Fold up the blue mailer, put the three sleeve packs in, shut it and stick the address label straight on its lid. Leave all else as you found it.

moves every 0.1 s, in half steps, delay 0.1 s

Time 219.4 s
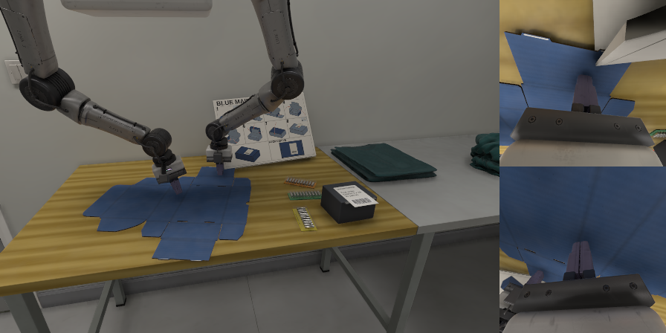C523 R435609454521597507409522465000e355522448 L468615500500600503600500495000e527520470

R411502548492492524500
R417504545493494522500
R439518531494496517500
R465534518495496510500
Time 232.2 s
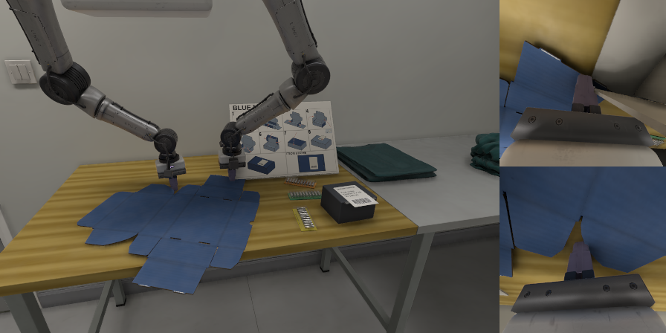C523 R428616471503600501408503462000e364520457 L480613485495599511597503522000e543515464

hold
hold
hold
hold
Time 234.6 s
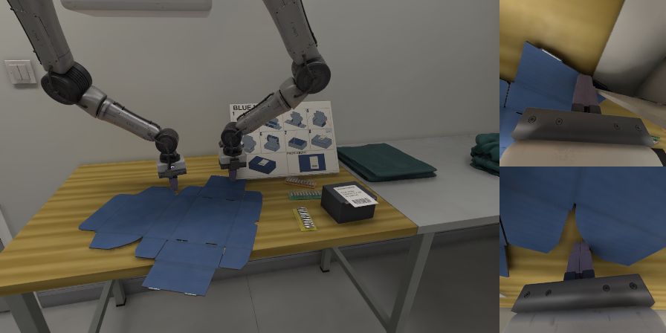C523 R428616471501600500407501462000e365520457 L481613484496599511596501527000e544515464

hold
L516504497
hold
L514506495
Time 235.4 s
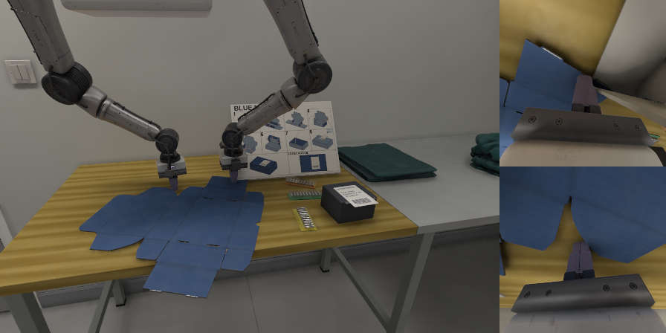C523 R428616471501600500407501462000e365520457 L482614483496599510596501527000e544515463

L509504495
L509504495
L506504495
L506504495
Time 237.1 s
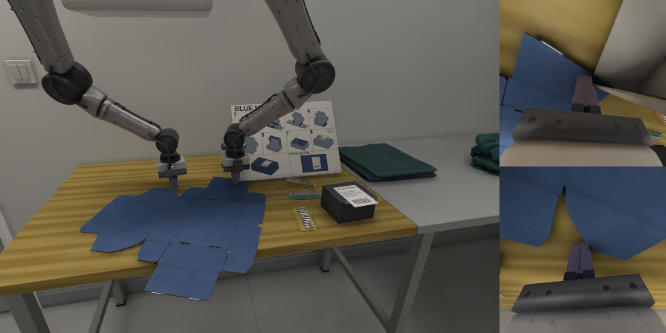C523 R428616471501600500407501462000e365520457 L484614479497599510596501527000e546514462

hold
hold
hold
hold
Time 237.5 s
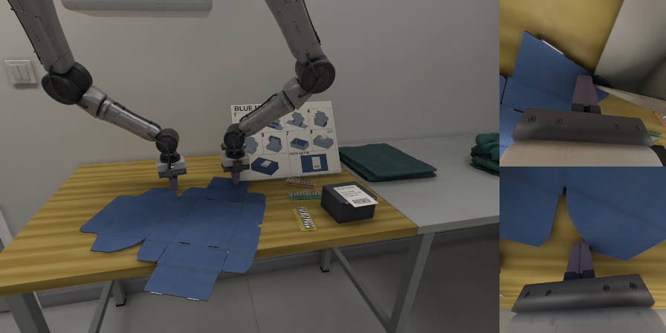C523 R428616471501600500407501463000e365520457 L484614479496599510596501528000e546514462

hold
hold
hold
hold
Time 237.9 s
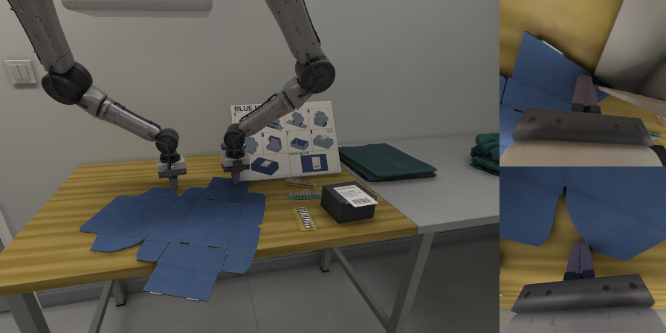C523 R428616471501600500407501463000e365520457 L484614479496599510596501528000e546514462

hold
hold
hold
hold
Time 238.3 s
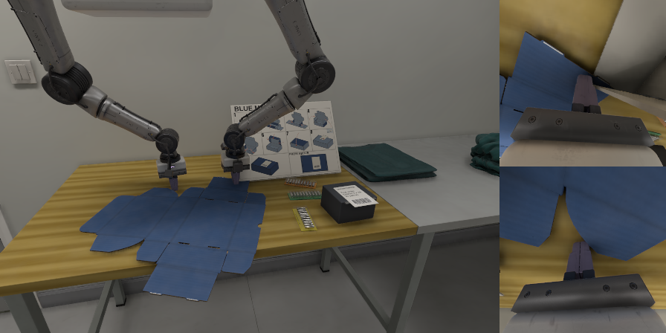C523 R428616471501600500407501463000e365520457 L484614479496599510596501528000e546514462

hold
hold
hold
hold
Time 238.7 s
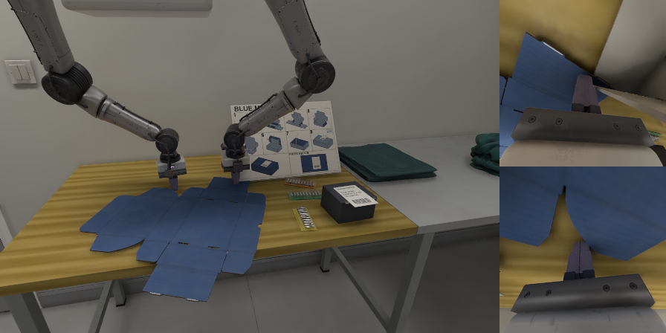C523 R428616471501600500407501463000e365520457 L484614479496599510596501528000e546514462

hold
hold
hold
hold
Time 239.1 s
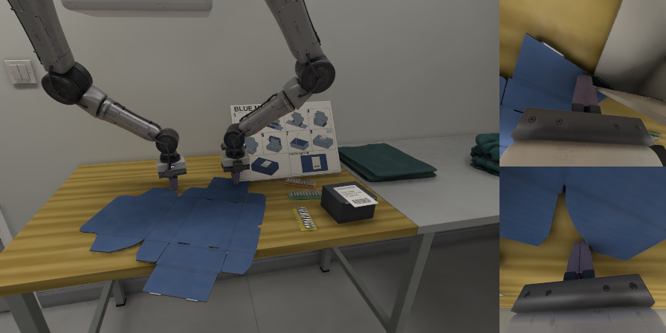C523 R428616471501600500407501463000e365520457 L484614479496599510596501528000e546514462

hold
hold
hold
hold
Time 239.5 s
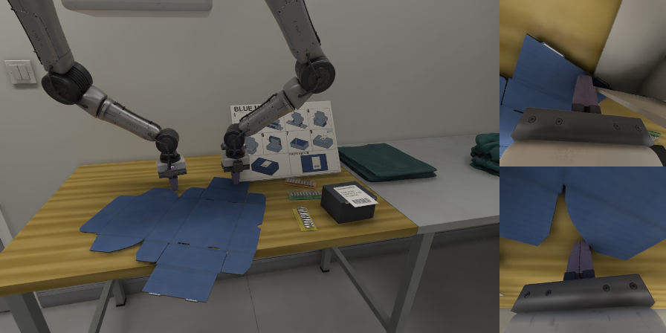C523 R428616471501600500407501463000e365520457 L484614479496599510596501528000e546514462

hold
hold
hold
hold
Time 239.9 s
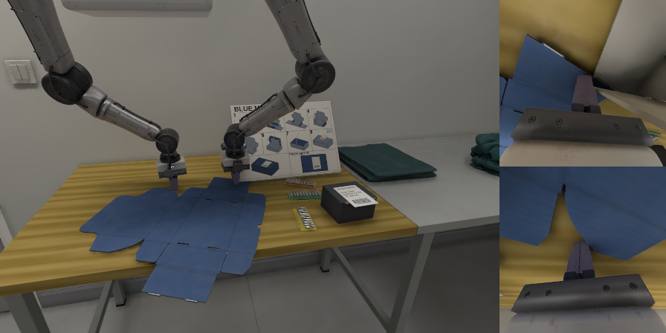C523 R428616471501600500407501463000e365520457 L484614479497599510596501528000e546514462

hold
hold
hold
hold
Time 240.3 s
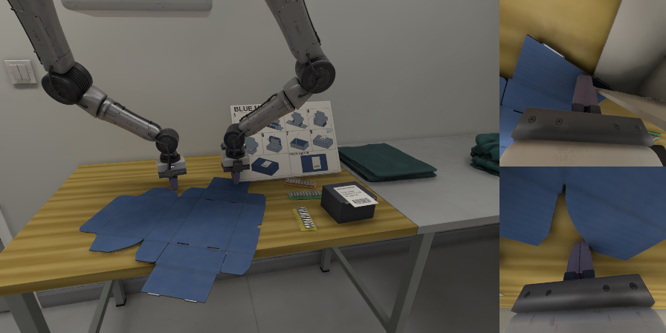C523 R428616471501600500407501463000e365520457 L484614479497599510596500528000e546514462

hold
hold
hold
hold
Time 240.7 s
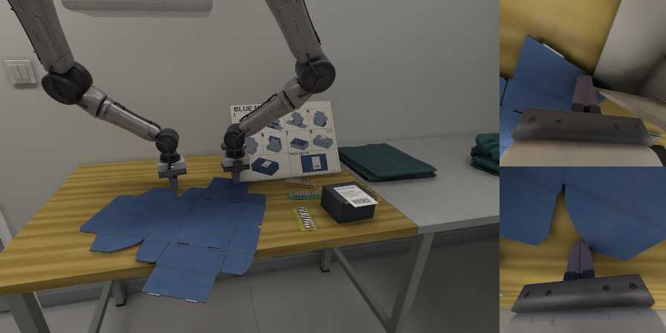C523 R428616471501600500407501463000e365520457 L484614479497599510596500528000e546514462

hold
hold
hold
hold
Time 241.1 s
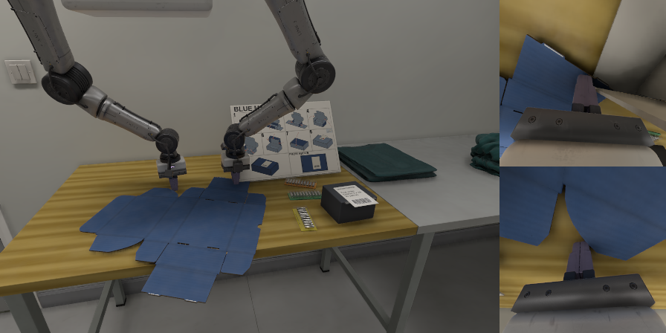C523 R428616471501600500407501463000e365520457 L484614479497599510596500528000e546514462

hold
hold
R490488495 L496494498
R493466493 L490486495
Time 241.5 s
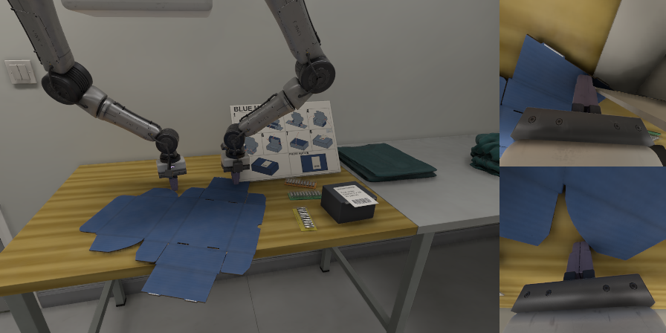C523 R428616471500600500407500463000e365520457 L484614479496599510596501528000e546514462

R492458470500494500500 L487480495
R489466443500488500500 L483476494e502500493
R477482415500484500500 L479480489497494500500
R471494405500482500500e457510453 L475488487497486500500
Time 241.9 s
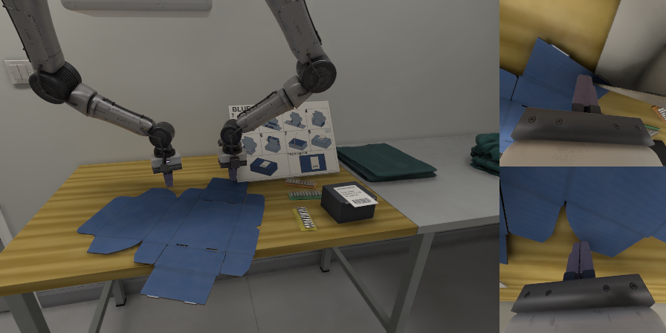C523 R426608462500600500410500457000e358519455 L481609478497600509596501529000e547514461

R469498404500480500500 L471492491499480499500
R471498405500480500500 L469496493497476497500
R470500401500482500500 L469500490497474497500
R468500402500482500500 L468500491499474499500
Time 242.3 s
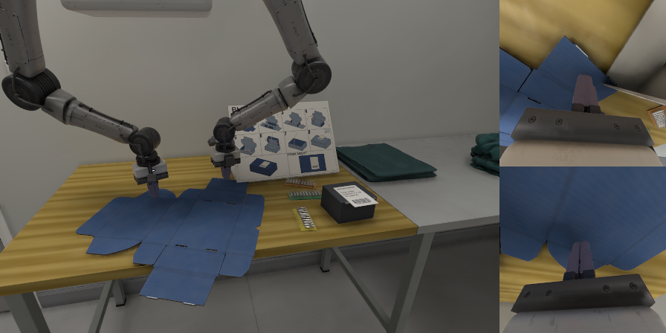C523 R419608441500600500417500444000e348522443 L475607476497600507590500544000e544515464

R468498405500480500500 L469500490496474498500
R469498404500480500500 L468500491496474498500
R469500404500480500500e475498436 L468500491497474497500
R471500402499480501500 L469498490497474497500
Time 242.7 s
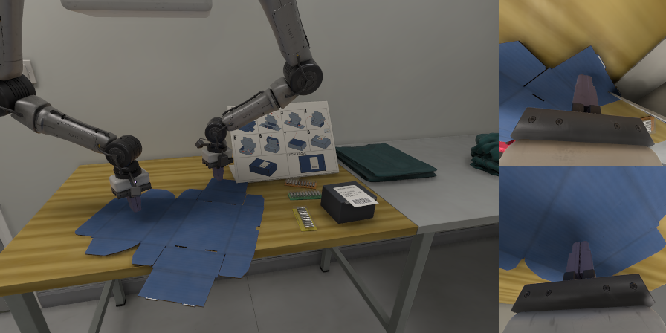C523 R412607420500600500426500433000e341523428 L468607474497600504579500561000e538516467

R469500404500482500500 L469498490497474497500
R469498404500482500500 L469500490496474498500
R468498402500480500500 L468500491497476500500
R471498405500480500500 L468500491499476499500
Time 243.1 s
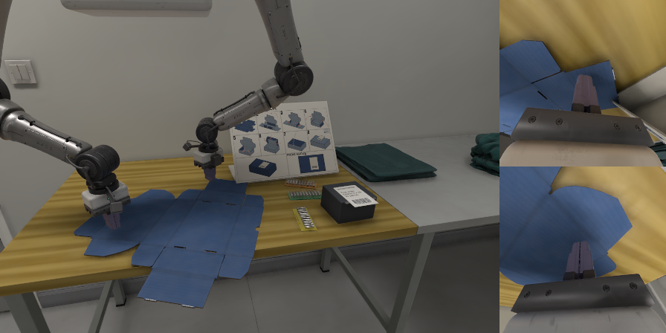C523 R405607398500600500437500422000e336522413 L461607472498600501566500575000e532517471

R472498407500482500500e483482421 L472500490497476497500
R473500417500484500500e486480416 L475498493497480497500
R484500450500490500500e491486446 L486498496499488499500
R495500486e497494481
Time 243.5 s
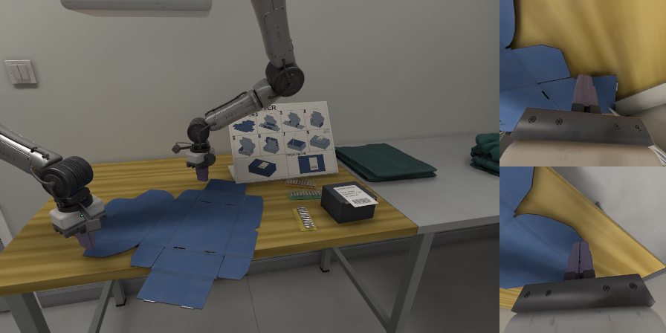C523 R399607379500600500448500415000e332518396 L455607470500600500553500585000e526518474

hold
hold
hold
B500501505
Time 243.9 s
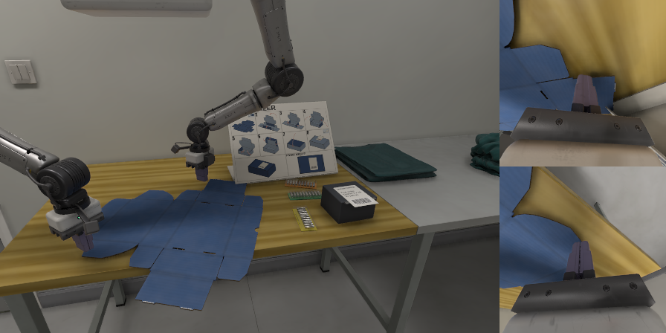C523 R399607379500600500448500415000e332517393 L455607470500600500552500585000e525518474

B500504518
B500508534
B500512548
B500515559
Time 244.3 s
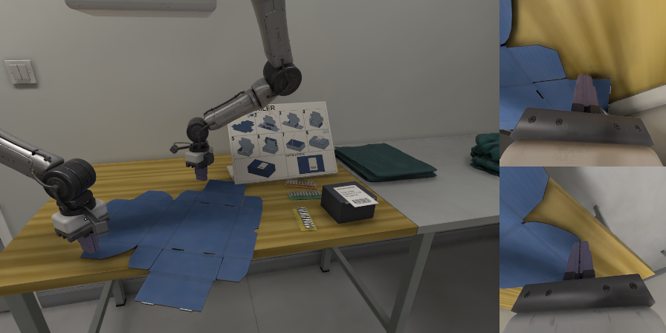C523 R405607376500600500454500411000e335517388 L454607471500600500546500589000e524518479

B501517566
B502517567
B502516564
R500500500 B503514556
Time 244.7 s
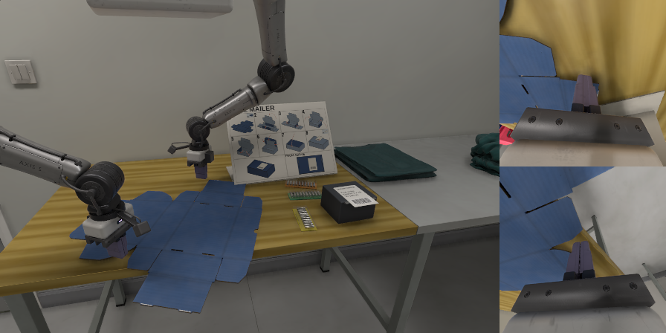C523 R424607372500600500473500404000e353517370 L454607475500600500528500596000e520518496

L498500501 B503511544
B502507529
B501502513
hold
